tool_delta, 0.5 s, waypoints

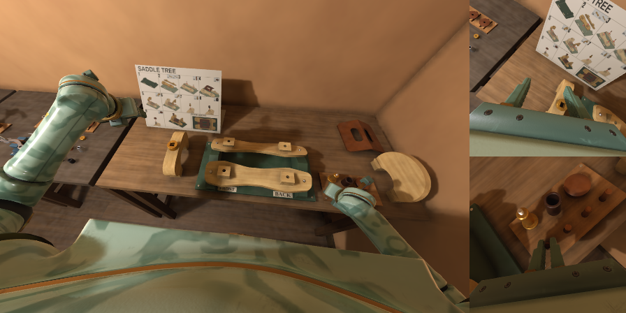R 413 617 228, 33 82 46, 81 1 -59, 11. L -354 376 410, -16 78 60, 96 0 27, 66. Base. Camera 650, 0 84 55, 100 0 0

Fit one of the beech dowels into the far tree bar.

R517496476501500499489 B500500500
